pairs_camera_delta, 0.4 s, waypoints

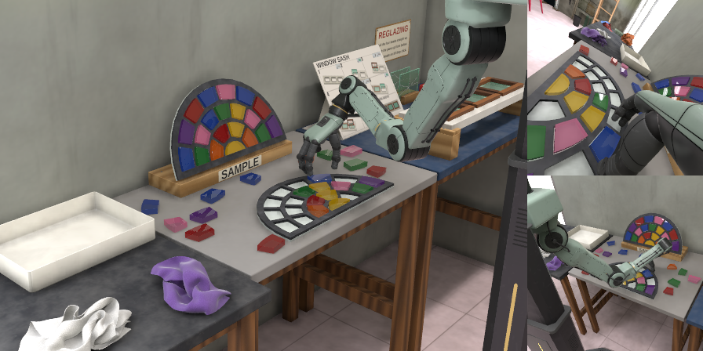R 181 -27 2319, 0 93 36, -88 17 -45, 77, tips 19 7 149, 31 104 150, 8 104 150, -13 50 72. Base. Camera 927, 1 -92 -39

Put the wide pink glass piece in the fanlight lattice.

position x=+24 y=-53 z=+33 rotation rx=+0.5 ry=+13.2 rz=+5.5 grip=+5 thumb thumb_x=+0 thumb_y=-2 thumb_z=+0 index index_x=+0 index_y=+2 index_z=+0 middle middle_x=+0 middle_y=+3 middle_z=+0 ring ring_x=+0 ring_y=-2 ring_z=+7 | base forward=+0 left=+0 turn_left=+0.0
